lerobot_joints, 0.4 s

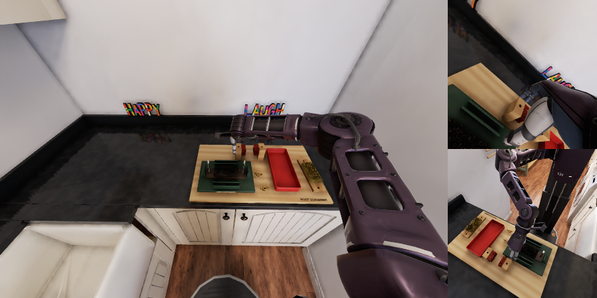R joints 94 27 -112 83 -122 57 -102, 626 -91 160, 1 0 -100, 100 -10 1, 69, tips 13 -1 105, 20 80 106, 5 80 106, -8 34 55, -18 33 49. Torso joints 807. Camera 133 -8 622, 71 -5 -70, -7 -100 0
{"j1.pos": 94.4, "j2.pos": 26.6, "j3.pos": -111.7, "j4.pos": 82.6, "j5.pos": -122.2, "j6.pos": 56.8, "j7.pos": -102.4, "grip.pos": 85, "thumb_x.pos": 12.5, "thumb_y.pos": -1.4, "thumb_z.pos": 104.6, "index_x.pos": 20.0, "index_y.pos": 80.1, "index_z.pos": 105.8, "middle_x.pos": 4.9, "middle_y.pos": 79.7, "middle_z.pos": 105.6, "ring_x.pos": -8.3, "ring_y.pos": 34.2, "ring_z.pos": 55.4, "little_x.pos": -17.7, "little_y.pos": 32.8, "little_z.pos": 49.2, "t1.pos": 807.2}

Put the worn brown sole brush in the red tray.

{"j1.pos": 94.9, "j2.pos": 26.6, "j3.pos": -111.9, "j4.pos": 98.1, "j5.pos": -128.1, "j6.pos": 65.8, "j7.pos": -88.5, "grip.pos": 85, "thumb_x.pos": 12.6, "thumb_y.pos": -1.8, "thumb_z.pos": 104.7, "index_x.pos": 20.1, "index_y.pos": 79.9, "index_z.pos": 105.8, "middle_x.pos": 4.9, "middle_y.pos": 79.5, "middle_z.pos": 105.6, "ring_x.pos": -8.3, "ring_y.pos": 34.2, "ring_z.pos": 55.1, "little_x.pos": -17.7, "little_y.pos": 32.8, "little_z.pos": 49.9, "t1.pos": 807.2}
